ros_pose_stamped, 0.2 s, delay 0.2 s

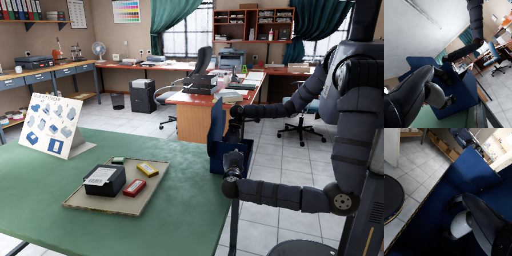R 459 -49 837, 1 0 -100, -4 100 0, 51, tips 15 13 125, 23 78 125, 6 80 125, -10 40 66, -21 39 59. L 412 122 899, 14 -79 -59, -9 59 -80, 29, tips 15 -24 124, 23 -65 124, 6 -70 125, -10 -41 66, -21 -39 59. Base. Camera 259 1043 1425, 33 -87 -37, -94 -35 -1
right_pose: {position: {x: 0.4590, y: -0.0487, z: 0.8374}, orientation: {x: -0.019, y: 1.000, z: -0.001, w: 0.006}}
right_gripper: {position: 0.0506}
right_thumb: {thumb_x: 0.0145, thumb_y: 0.0132, thumb_z: 0.1246}
right_index: {index_x: 0.0231, index_y: 0.0779, index_z: 0.1251}
right_middle: {middle_x: 0.0058, middle_y: 0.0797, middle_z: 0.1251}
right_ring: {ring_x: -0.0100, ring_y: 0.0403, ring_z: 0.0661}
right_little: {little_x: -0.0211, little_y: 0.0392, little_z: 0.0594}
left_pose: {position: {x: 0.4120, y: 0.1218, z: 0.8993}, orientation: {x: -0.073, y: 0.890, z: -0.449, w: 0.041}}
left_gripper: {position: 0.0287}
left_thumb: {thumb_x: 0.0151, thumb_y: -0.0236, thumb_z: 0.1240}
left_index: {index_x: 0.0233, index_y: -0.0648, index_z: 0.1239}
left_middle: {middle_x: 0.0064, middle_y: -0.0698, middle_z: 0.1250}
left_ring: {ring_x: -0.0098, ring_y: -0.0406, ring_z: 0.0661}
left_little: {little_x: -0.0215, little_y: -0.0386, little_z: 0.0593}
base: {forward: 0.0000, left: 0.0000, turn_left: 0.000}

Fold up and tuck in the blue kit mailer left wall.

right_pose: {position: {x: 0.4575, y: -0.0529, z: 0.8250}, orientation: {x: -0.018, y: 1.000, z: -0.001, w: 0.001}}
right_gripper: {position: 0.0526}
right_thumb: {thumb_x: 0.0164, thumb_y: 0.0115, thumb_z: 0.1248}
right_index: {index_x: 0.0239, index_y: 0.0780, index_z: 0.1259}
right_middle: {middle_x: 0.0064, middle_y: 0.0783, middle_z: 0.1261}
right_ring: {ring_x: -0.0100, ring_y: 0.0403, ring_z: 0.0663}
right_little: {little_x: -0.0215, little_y: 0.0395, little_z: 0.0592}
left_pose: {position: {x: 0.4237, y: 0.0994, z: 0.9005}, orientation: {x: -0.016, y: 0.946, z: -0.322, w: 0.007}}
left_gripper: {position: 0.0348}
left_thumb: {thumb_x: 0.0153, thumb_y: -0.0229, thumb_z: 0.1237}
left_index: {index_x: 0.0240, index_y: -0.0758, index_z: 0.1267}
left_middle: {middle_x: 0.0064, middle_y: -0.0710, middle_z: 0.1257}
left_ring: {ring_x: -0.0098, ring_y: -0.0406, ring_z: 0.0662}
left_little: {little_x: -0.0212, little_y: -0.0386, little_z: 0.0592}
base: {forward: 0.0001, left: 0.0000, turn_left: 0.000}
